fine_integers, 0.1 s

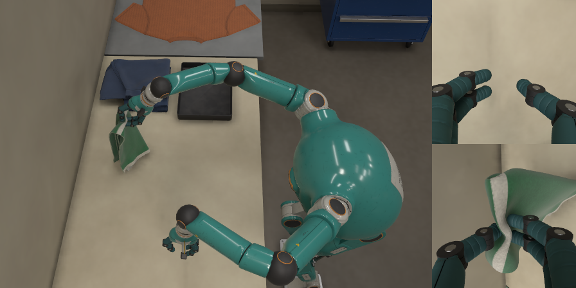R 796 -160 256, 64 -1 -77, -77 0 -64, 4, tips 0 -9 144, 12 12 145, -12 12 145. L 577 310 158, 17 1 -99, 99 -2 17, 31, tips 0 24 145, 12 -23 147, -12 -23 146. Base. Camera 457 950 1651, 0 -58 -81, -100 0 0
79632,-16046,25573,-18228,18225,-6744,401,0,-913,14422,1152,1161,14549,-1151,1235,14538,57705,30990,15802,21544,21226,1873,3058,0,2448,14528,1151,-2340,14669,-1152,-2300,14650,0,0,0

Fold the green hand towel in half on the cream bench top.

79606,-16043,25612,-18231,18211,-6756,0,0,465,13745,1151,53,14136,-1152,254,14193,57698,30993,15806,21543,21226,1874,3032,0,2429,14524,1152,-2316,14666,-1152,-2295,14645,-4,3,0
